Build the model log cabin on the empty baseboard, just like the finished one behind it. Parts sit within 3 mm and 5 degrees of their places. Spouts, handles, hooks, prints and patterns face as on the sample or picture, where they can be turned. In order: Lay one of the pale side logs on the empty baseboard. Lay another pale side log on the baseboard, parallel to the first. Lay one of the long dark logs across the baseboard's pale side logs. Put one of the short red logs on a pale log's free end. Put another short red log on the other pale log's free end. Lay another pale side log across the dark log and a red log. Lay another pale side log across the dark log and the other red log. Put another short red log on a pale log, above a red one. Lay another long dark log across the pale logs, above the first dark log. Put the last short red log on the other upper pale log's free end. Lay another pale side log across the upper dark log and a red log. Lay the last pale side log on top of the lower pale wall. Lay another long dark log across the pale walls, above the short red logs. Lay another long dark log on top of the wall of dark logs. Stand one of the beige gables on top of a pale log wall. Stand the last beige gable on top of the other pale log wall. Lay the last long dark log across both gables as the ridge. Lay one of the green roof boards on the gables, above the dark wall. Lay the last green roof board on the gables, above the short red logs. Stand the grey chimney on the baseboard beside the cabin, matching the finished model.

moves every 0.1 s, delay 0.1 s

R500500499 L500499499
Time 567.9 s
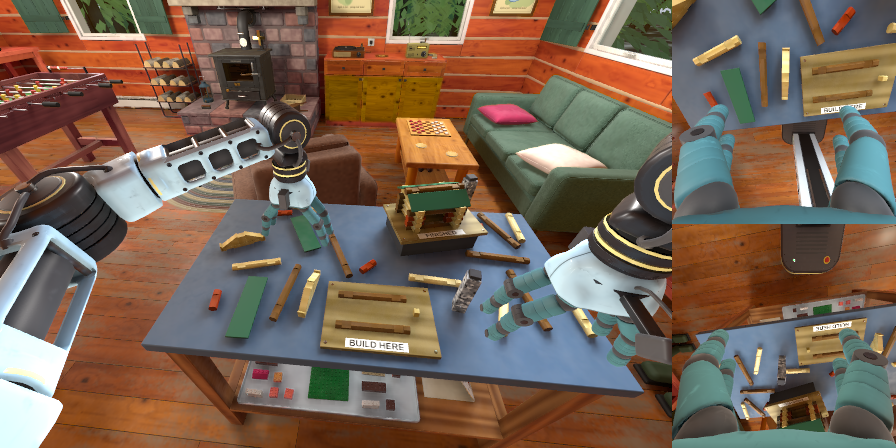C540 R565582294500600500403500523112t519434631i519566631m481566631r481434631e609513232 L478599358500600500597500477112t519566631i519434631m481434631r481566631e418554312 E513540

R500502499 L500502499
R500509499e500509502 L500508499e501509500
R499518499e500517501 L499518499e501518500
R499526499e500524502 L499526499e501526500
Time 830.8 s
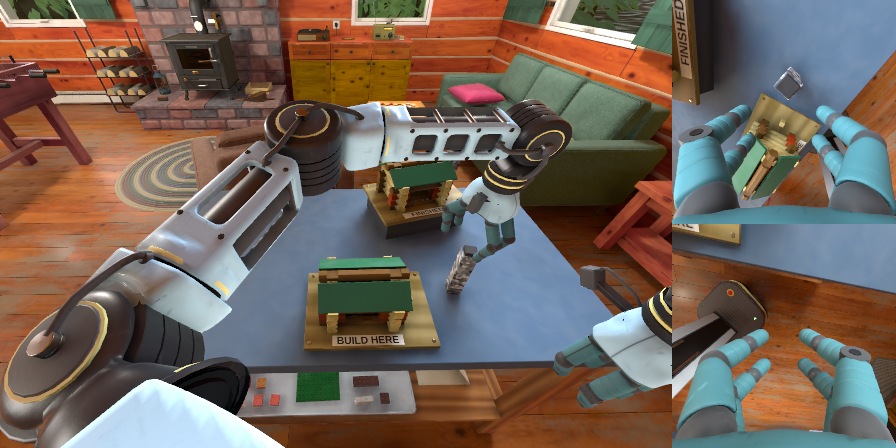C542 R582599282500600500598500520031t519476631i519524631m481524631r481476631e613561215 L567597347498600505551505414067t518541631i519458631m481459631r481541631e493544328 E540542

L514515507495495498500
L505513503
hold
L499502500
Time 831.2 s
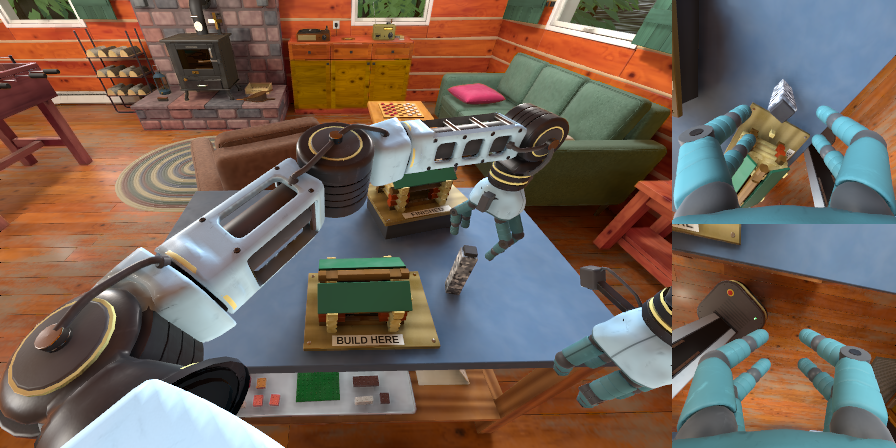C542 R582599282500600500598500520031t519476631i519524631m481524631r481476631e613561215 L571601349500600500555500416067t518541631i519458631m481459631r481541631e498548325 E540542

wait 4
L498500499
hold
hold
L497504499500501500500t500494500i500506500m500506500r500494500
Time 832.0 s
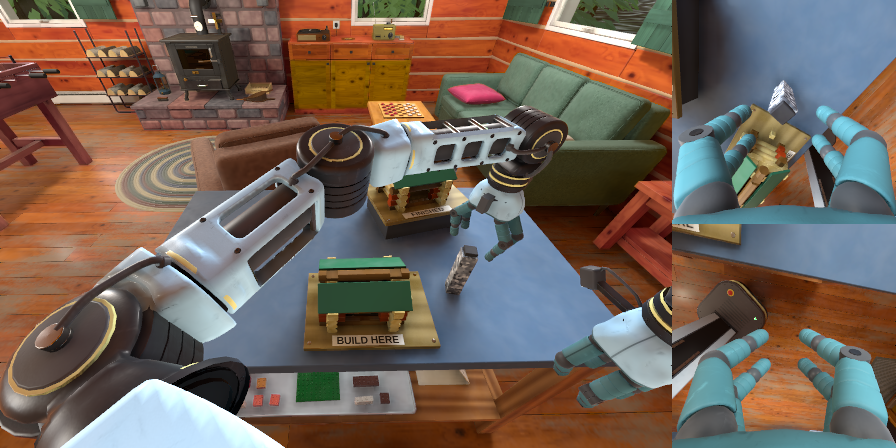C542 R582599282500600500598500520031t519476631i519524631m481524631r481476631e613561215 L571601349500600500555500416067t518541631i519458631m481459631r481541631e498548325 E540542

L497509500t500488500i500512500m500512500r500488500
L497513500500502500500t500488500i500512500m500512500r500488500
L498514500t500493500i500508500m500507500r500493500
L498515499t500496499i500506499m500506499r500494499
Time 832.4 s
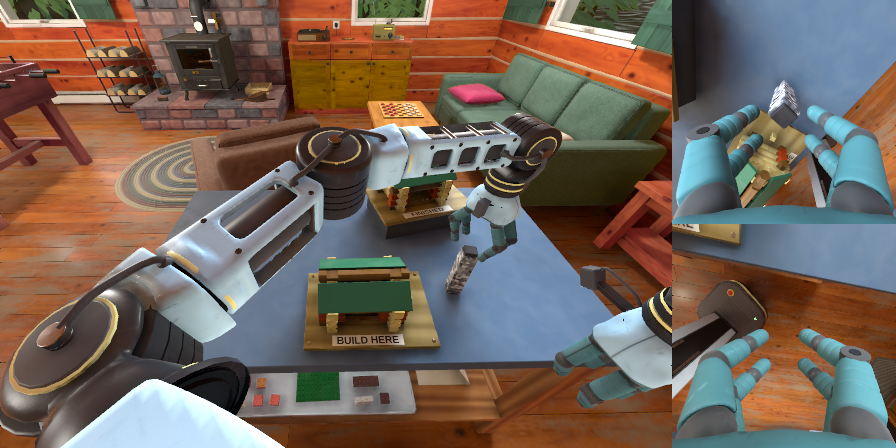C542 R582599282500600500598500520031t519476631i519524631m481524631r481476631e613561215 L571605349500600500553500415044t518530631i519469631m481470631r481530631e498550326 E540542

L498515499t500496500i500504500m500504500r500496500
L499513499t500498500i500504500m500504500r500496500
L499511499t500495500i500508499m500509499r500491499
L499508499t500499500i500502500m500502500r500498500
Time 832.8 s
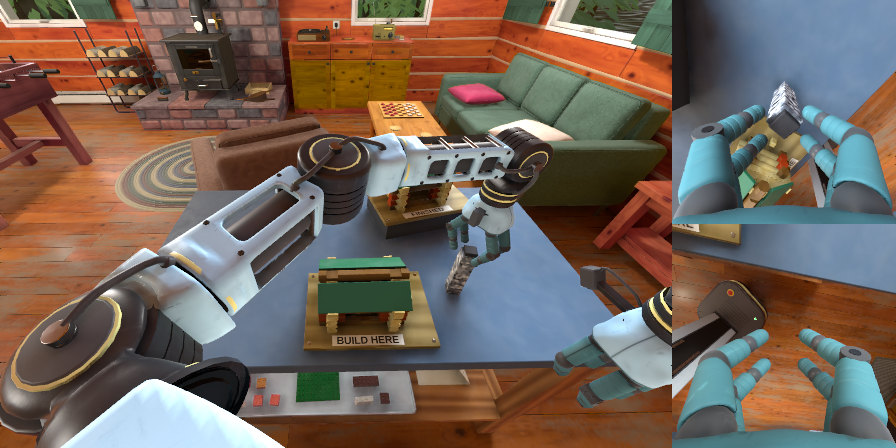C542 R582599282500600500598500520031t519476631i519524631m481524631r481476631e613561215 L571610349500600500553500415036t518526631i519474631m481475631r481525631e498552326 E540542

L499506499m500499500r500501500
Li500498501
hold
hold
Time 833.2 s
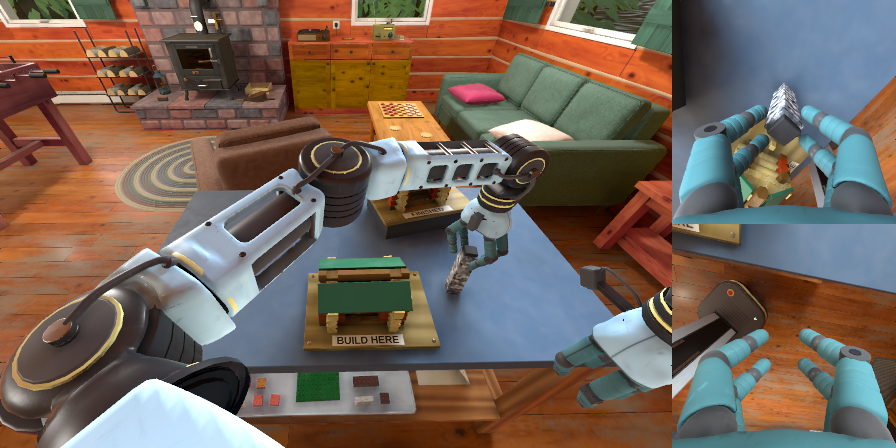C542 R582599282500600500598500520031t519476631i519524631m481524631r481476631e613561215 L571612349500600500553500415035t518526631i519474631m481474631r481526631e498553326 E540542

L498500499t500496500i500505500m500504500r500496500
L498501499
Li500505500m500504500r500496500
Lt500496500i500505500m500504500r500496500
Lt500496500i500505500m500504500r500496500
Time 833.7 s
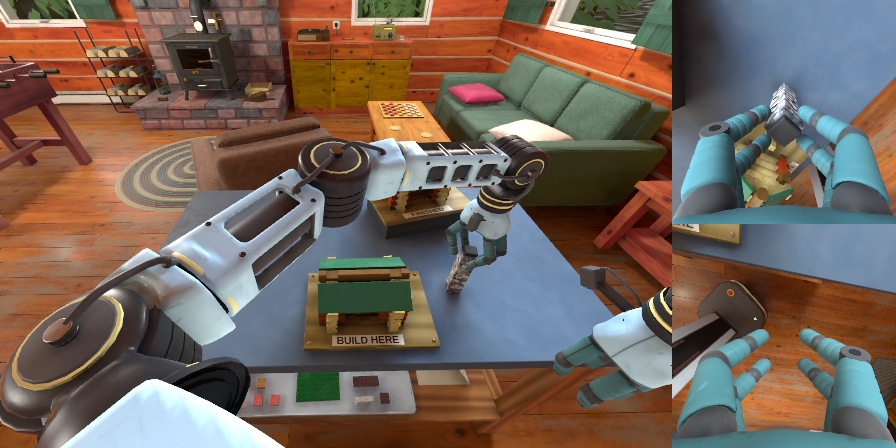C542 R582599282500600500598500520031t519476631i519524631m481524631r481476631e613561215 L571612349500600500553500415025t518521631i519480631m481479631r481522631e497553326 E540542

Li500505500m500504500r500496500
Lt500496500i500505500m500504500r500496500
Lt500496500i500505500m500504500r500496500
Li500505500m500504500r500496500
